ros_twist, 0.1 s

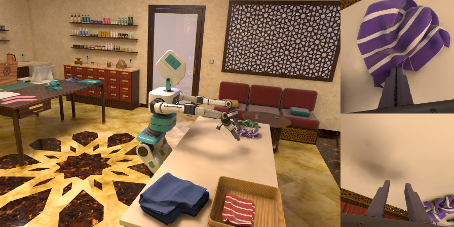R 699 -41 81, 52 32 -79, -52 86 1, 34. L 694 386 20, 49 -23 -84, -43 -90 -1, 2. Base. Camera 729 -2002 857, -29 91 -30, 95 31 5

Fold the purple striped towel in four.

right_twist: {linear: {x: 0.000, y: 0.000, z: 0.000}, angular: {x: 0.00, y: 0.00, z: 0.00}}
right_gripper: {position: 0.034}
left_twist: {linear: {x: -0.078, y: 0.060, z: 0.104}, angular: {x: 0.29, y: -0.34, z: -0.27}}
left_gripper: {position: 0.003}
cmd_vel: {linear: {x: 0.000, y: 0.000}, angular: {z: 0.00}}
